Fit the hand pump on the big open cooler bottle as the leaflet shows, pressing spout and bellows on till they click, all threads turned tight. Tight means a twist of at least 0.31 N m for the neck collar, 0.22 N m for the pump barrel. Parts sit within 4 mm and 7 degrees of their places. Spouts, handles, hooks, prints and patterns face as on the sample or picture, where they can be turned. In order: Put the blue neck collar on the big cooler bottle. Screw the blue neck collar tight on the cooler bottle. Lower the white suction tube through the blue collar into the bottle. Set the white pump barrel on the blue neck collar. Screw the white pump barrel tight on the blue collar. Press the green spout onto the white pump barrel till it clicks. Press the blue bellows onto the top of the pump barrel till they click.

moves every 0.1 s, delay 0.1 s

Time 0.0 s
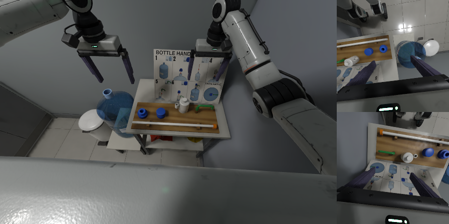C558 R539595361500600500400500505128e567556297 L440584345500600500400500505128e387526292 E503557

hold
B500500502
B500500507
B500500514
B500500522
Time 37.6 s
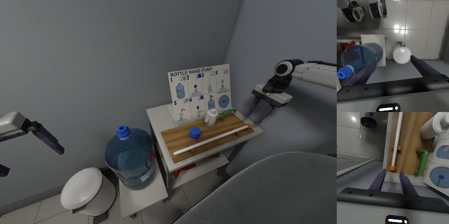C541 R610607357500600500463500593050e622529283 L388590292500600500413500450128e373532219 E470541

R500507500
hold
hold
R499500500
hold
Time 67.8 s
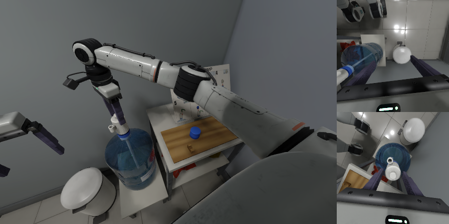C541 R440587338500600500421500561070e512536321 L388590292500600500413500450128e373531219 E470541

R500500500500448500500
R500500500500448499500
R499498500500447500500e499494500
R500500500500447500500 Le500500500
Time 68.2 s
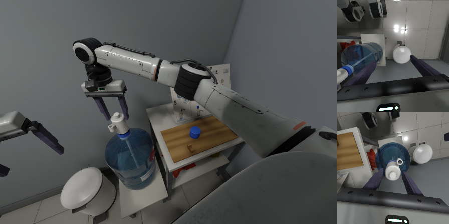C542 R440587338500600500401500485070e512534321 L388590292500600500413500450128e373531219 E470541

R501501500500447500500
R500501500500448500500e501499500
R499498500500448500500
R500499500500447500500
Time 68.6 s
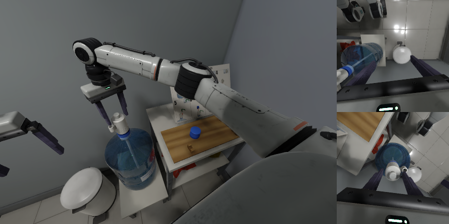C542 R440586338500600500442500418070e512533322 L388589292500600500413500450128e373531219 E470541

R500500500500447500500
R500501500500447500500e500498500
R500500500500448500500
R500500500501448500500
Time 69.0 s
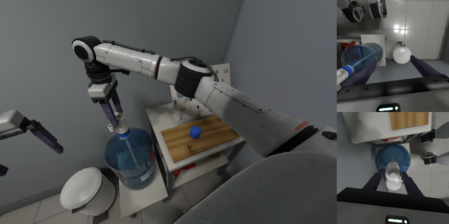C541 R440586338500600499519499402070e512532321 L388589292500600500413500450128e373531219 E470541

R500501500501447500500
R500500500500447500500e501495500
R500500500500448500500
R500499501500448500500
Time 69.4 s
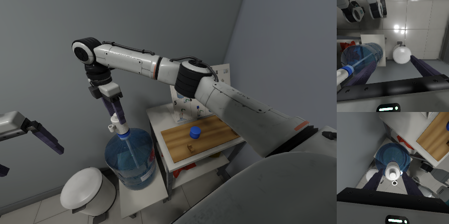C541 R440586338500600500584500445070e512532321 L388589292500600500413500450128e373531219 E470541

R500500500500447500500
R500500500500451500500
R500500500500470500500
R500500500500489500500
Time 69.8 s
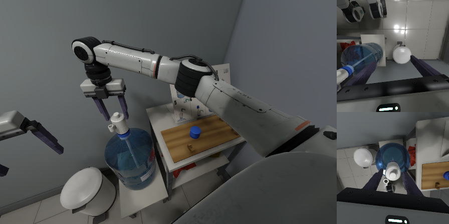C541 R440586338500600500598500520070e512532321 L388589292500600500413500450128e373531219 E470541

hold
R500500500500500500481
hold
hold
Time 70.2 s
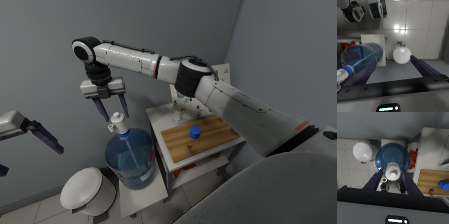C541 R440586338500600500596500529070e512532321 L388589292500600500413500450128e373531219 E470541

hold
hold
hold
R500500500500501500491
hold
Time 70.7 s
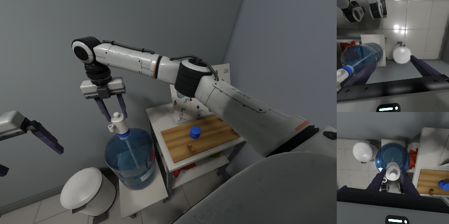C541 R440586338500600500596500529057e512532321 L388589292500600500413500450128e373531219 E470541

R500500500500500500500
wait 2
R500500500500522500500e500498500
R500500500500545500500
R500500500500552500500
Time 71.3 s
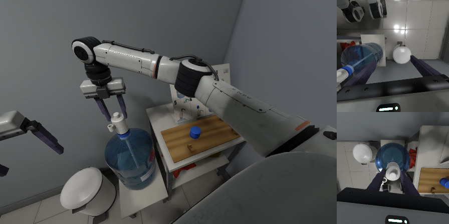C541 R440586338500600500599500516057e512531321 L388589292500600500413500450128e373531219 E470541

R500500500500552500500
R500500500500552500500e500499500
R500500500500553500500
R500500500500553500500
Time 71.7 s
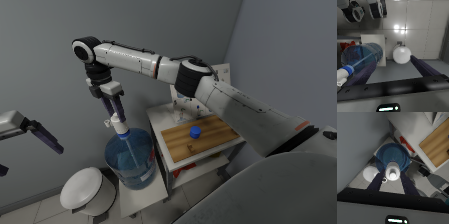C541 R440586338500600500580500440057e512532321 L388589292500600500413500450128e373531219 E470541

R500500500500552500500
R500501500500552500500e500499501
R500501500500553500500
R500501500500553500500
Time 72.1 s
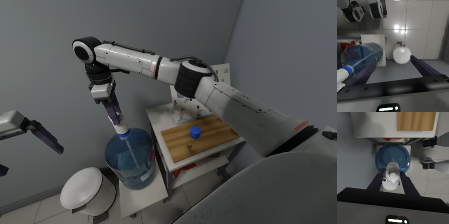C542 R440587338500600500513500401057e512533322 L388590292500600500413500450128e373531219 E470541

R500501500500553500500
R500501500500553500500
R500501500500552500500e499498500
R500501500500552500500
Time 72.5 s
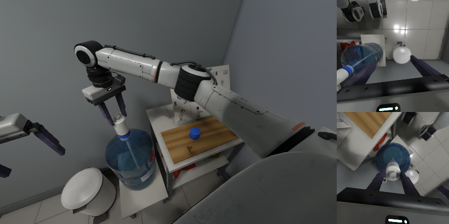C541 R440588338500600500437500422057e512536322 L388591292500600500413500450128e373532219 E470541

R500501500500553500500
R500501500500553500500
R500501500500552500500
R500501500500552500500e500500500 Le500500499
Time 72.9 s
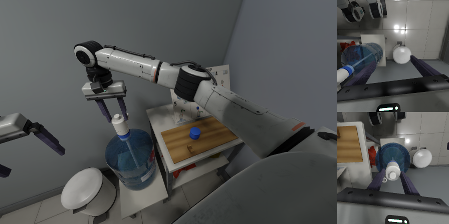C541 R440588338500600500400500491057e512536322 L388591292500600500413500450128e373532219 E470541

R500501500500553500500
R500501500500553500500
R500501500500553500500
R500501500500553500500e500501500 Le500500499
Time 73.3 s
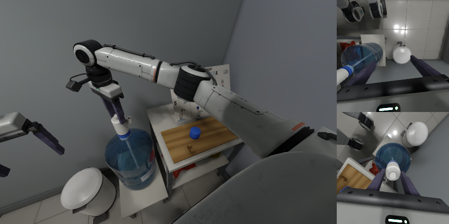C541 R440588338500600500424500566057e512536321 L388590292500600500413500450128e373531219 E470541

R500501500500549500512
R500501500500530500500
R500501500500510500500
hold
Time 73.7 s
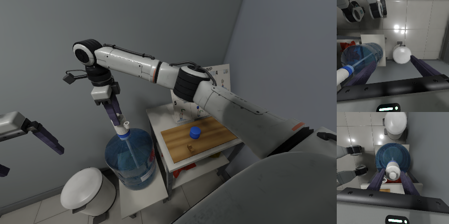C541 R440587338500600500481500598057e511536321 L388590292500600500413500450128e373531219 E470541

hold
hold
R500499500
hold
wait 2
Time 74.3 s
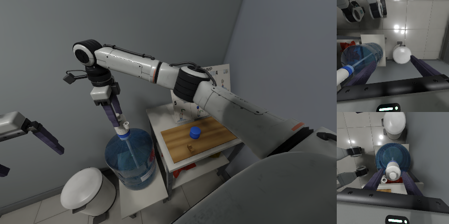C541 R440587338500600500482500598069e511536321 L388590292500600500413500450128e373531219 E470541

R500500500500478500500
R500500500500456500500
R500500500500448500500
R500500500500447500500e501496501 Le500501500
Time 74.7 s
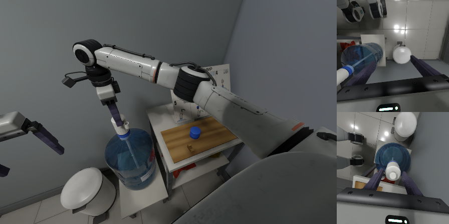C541 R440587338500600500443500582069e512536321 L388590292500600500413500450128e373531219 E470541

R500500500500447500500
R500500500500447500500
R500500500500448500500
R500500500500448500500e499497500
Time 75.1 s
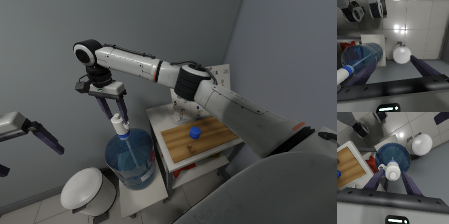C541 R440587338500600500401500515069e512535322 L388590292500600500413500450128e373531219 E470541

R500500500500447499500
R500499500500447499500
R500499499500448500500e500495501
R500501500500448500500
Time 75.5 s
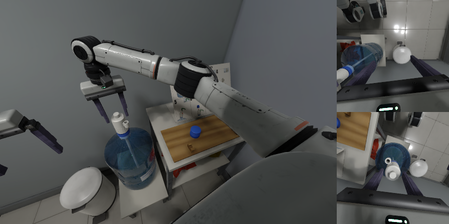C541 R440586338500600500420500440069e512533321 L388588292500600500413500450128e373530219 E470541

R500501500500447500500
R500501500500447500500
R500500500500448500500
R500500500500448500500
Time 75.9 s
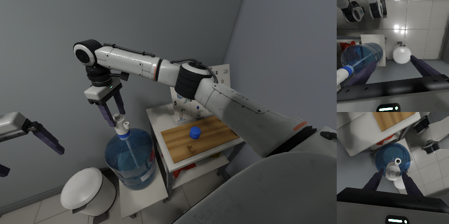C541 R440587338500600500488500401069e512534322 L388590292500600500413500450128e373531219 E470541

R500500500500447500500e499497500
R500500500500447500500
R500499500500448500500
R500500500500448500500
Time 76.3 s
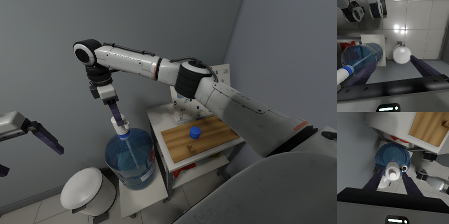C541 R440587338500600500563500422069e512533322 L388590292500600500413500450128e373531219 E470541

R500500500500447500500e501498500
R500500500500447500500
R500500500500448500500
R500501500500451500500
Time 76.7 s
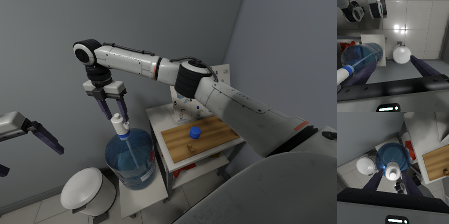C541 R440587338500600500600500491069e512533322 L388590292500600500413500450128e373531219 E470541

R500500500500469501500
hold
R500500500500499500500
R500500500500500500482e501495500
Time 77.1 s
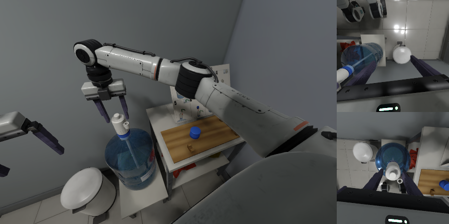C541 R440587338500600500596500529069e512533322 L388590292500600500413500450128e373531219 E470541

Re500496500
hold
hold
hold
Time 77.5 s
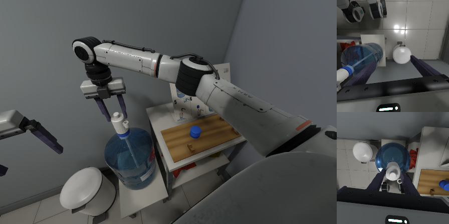C541 R440586338500600500596500529057e513531322 L388588292500600500413500450128e373530219 E470541

hold
R500500500500500500492
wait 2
R500500500500523500500
R500500500500545500500
R500500500500552500500
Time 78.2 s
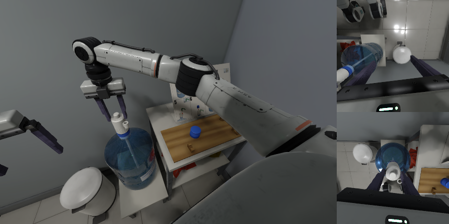C541 R440586338500600500599500515057e513531322 L388588292500600500413500450128e373530219 E470541

R500500500500552500500e498499500
R500500500500552500500
R500500500500552500500
R500500500500552500500
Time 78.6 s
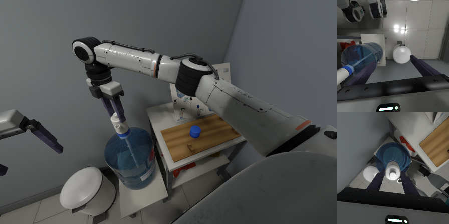C541 R440586338500600500580500440057e513531322 L388588292500600500413500450128e373530219 E470541

R500500500500552500500e499498500
R500500500500553500500
R500500500500553500500
R500500500500552500500
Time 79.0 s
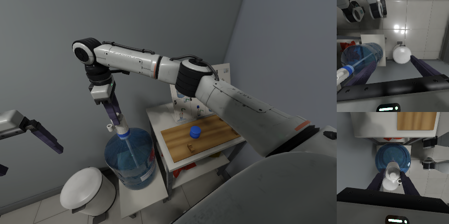C541 R440587338500600500513500401057e512532322 L388588292500600500413500450128e373530219 E470541

R500500500500552500500e501498500
R500500500500552500500
R500500500500552500500
R500500499500553500500
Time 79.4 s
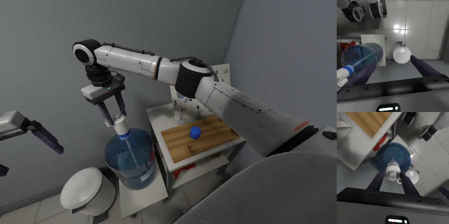C541 R440587338500600500438500422057e512533322 L388589292500600500413500450128e373531219 E470541

R500500499500553500500
R500500499500552500500e502498500
R500500499500552500500
R500500499500552500500
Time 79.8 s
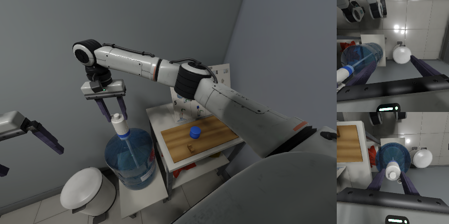C541 R440588338500600500400500490057e512533321 L388589292500600500413500450128e373531219 E470541

R500500499500552500500
R500500499500552500500
R500500499500551500500e502499500
R500500499500546500500
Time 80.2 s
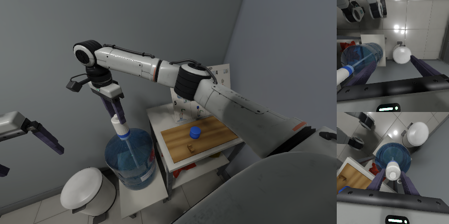C541 R440588338500600500424500564057e512535321 L388590292500600500413500450128e373531219 E470541

R499500500500539500500
R499500500500530500500
R500500500500521501500
R500500500500511500500
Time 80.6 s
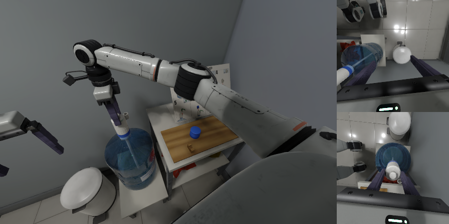C541 R440588338500600500473500596057e512534321 L388589292500600500413500450128e373531219 E470541

R499500500500504500500
hold
hold
R499500500500503500517
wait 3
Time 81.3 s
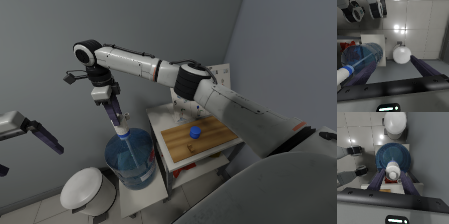C541 R440588338500600500480500598057e512534321 L388589292500600500413500450128e373531219 E470541

hold
R500500500
hold
hold
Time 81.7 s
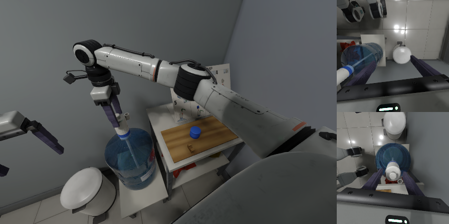C541 R440588338500600500482500598074e512534321 L388589292500600500413500450128e373531219 E470541

R502491501500500500461
R508482502500499500500
R526484506500498500500
R545494511500498500500e545501520
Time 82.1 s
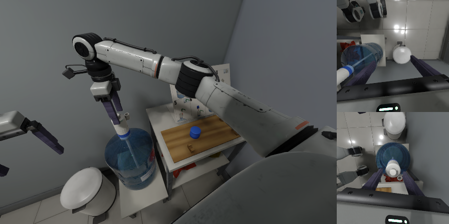C541 R443583339500600500481500598074e513533322 L388589292500600500413500450128e373531219 E470541

R557502515499498500500e558507521
R561506516499498500500e562503517
R562507515500497500500e562498512
R563509514499497499500e560502505
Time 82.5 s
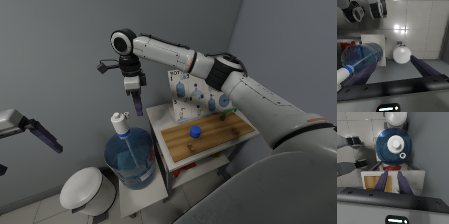C541 R468583345499600501478499598035e536533330 L388588292500600500413500450128e373530219 E470541

R562509515499498499500
R562509515499498499500
R562506515500497499500
R563508515500497499500
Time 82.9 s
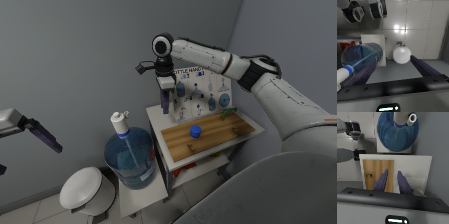C541 R495585352499600500474500597035e563534331 L388587292500600500413500450128e373530219 E470541

R562508516e550502484
R561508516499498500500e546500481
R561508515499497499500
R562509515500497499500
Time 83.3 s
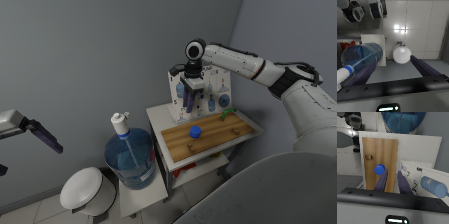C541 R522590359499600500470500596035e585537324 L388588292500600500413500450128e373530219 E470541

R562508516
R562507515500498500500
R561508515500497499500
R560508515500497499500
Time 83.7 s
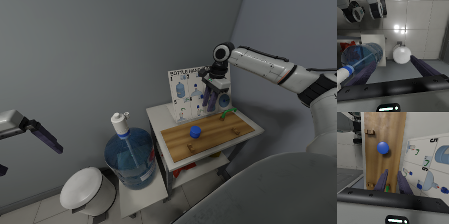C541 R550593365499600500467500594035e601538313 L388588292500600500413500450128e373530219 E470541

R558508515
R553508513500498500500
R539510510
R524510506501499499500
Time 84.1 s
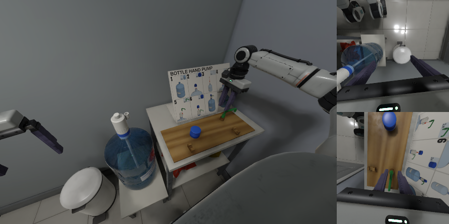C541 R574597371499600499464500593035e609538306 L388588292500600500413500450128e373530219 E470541

R511508503
R503504501
R500502500
hold
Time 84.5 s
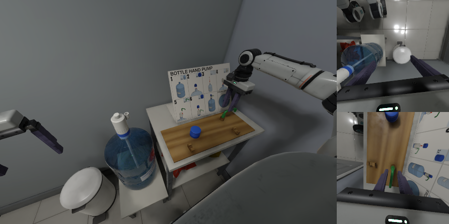C541 R579600372500600500463500593035e610538304 L388588292500600500413500450128e373530219 E470541

hold
hold
R500506500e500495500
R499513500499500501500
R499519499499500502500
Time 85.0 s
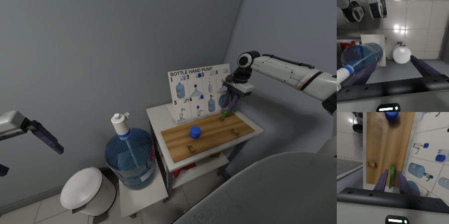C541 R579603372500600500463500593035e610539304 L388589292500600500413500450128e373531219 E470541

R499521499499500502500
R500517499
R500513500
R500507500
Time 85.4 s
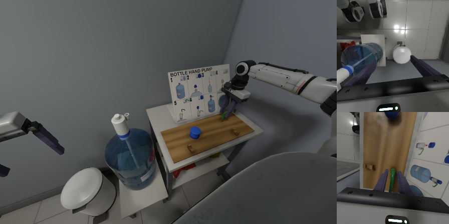C541 R578612372498600498463501593035e610539304 L388590292500600500413500450128e373531219 E470541

hold
hold
R500500500500500500466
hold
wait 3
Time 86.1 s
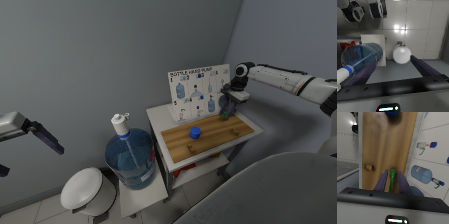C541 R578613372498600499463501593035e610540304 L388590292500600500413500450128e373531219 E470541

hold
hold
hold
R500490500
R499479500
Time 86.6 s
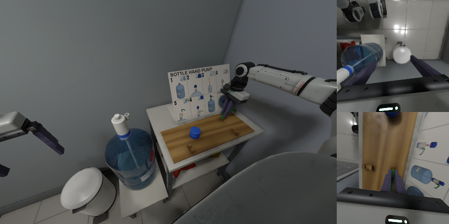C541 R578612372498600498463501593011e610540304 L388590292500600500413500450128e373531219 E470541

R492471499501498500500
R481470497501496501500
R464474493500494500500
R447480490499492500500
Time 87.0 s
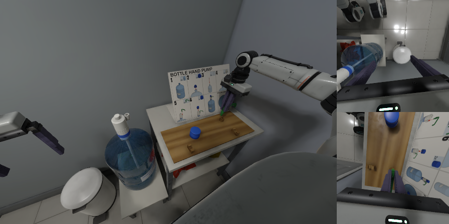C541 R572600371497600500460499591011e610539305 L388590292500600500413500450128e373531219 E470541

R439485489500492499500
R438487488500492500500e477500522
R438487488500492500500e472497524
R437487489500492500500
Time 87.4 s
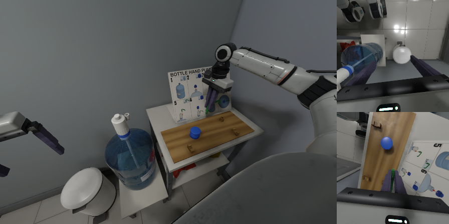C541 R546593366498600499448500586011e601539313 L388590292500600500413500450128e373531219 E470541

R437487489500492500500
R438487488500492501500
R438487488500492501500
R437487489500492500500
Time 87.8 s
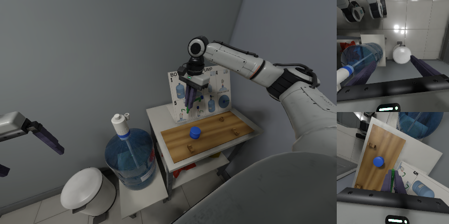C541 R518587361499600499438500579011e585538324 L388590292500600500413500450128e373531219 E470541

R437487489500492500500e448491516 Le500500500
R437487489501492500500e448487511
R438487488501492500500e449483506
R438487488500492500500e447482501
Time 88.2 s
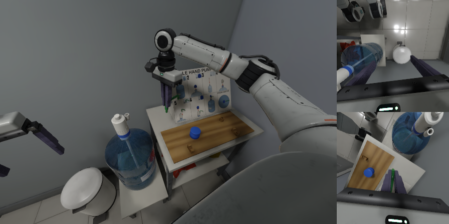C541 R490582356500600499429500570011e562535331 L388590292500600500413500450128e373531219 E470541

R437486489500492501500
R438487489501492501500
R440488489501493501500
R445490490501493500500
